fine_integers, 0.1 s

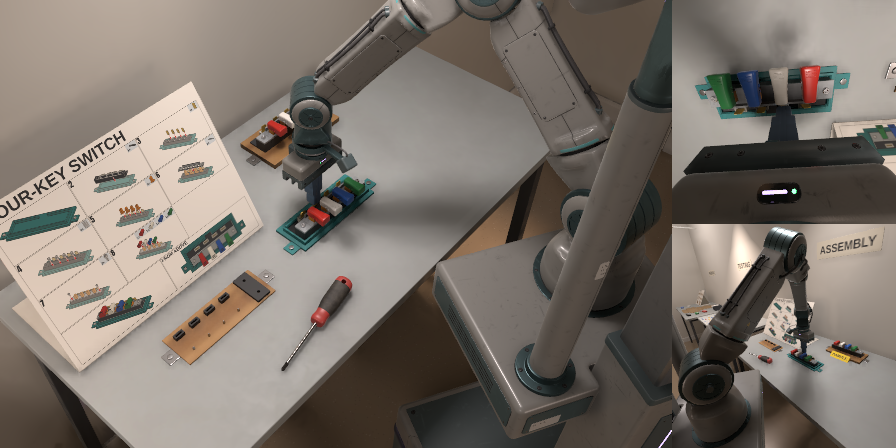R 410 358 48, 0 0 -100, -51 86 0, 0. Base. Camera -538 646 1076, 63 -22 -75, -33 -95 1
40984,35775,4788,8274,-30305,23,0,0,0,0

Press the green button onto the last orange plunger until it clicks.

40800,35859,4972,8267,-30297,48,0,3,3,-2
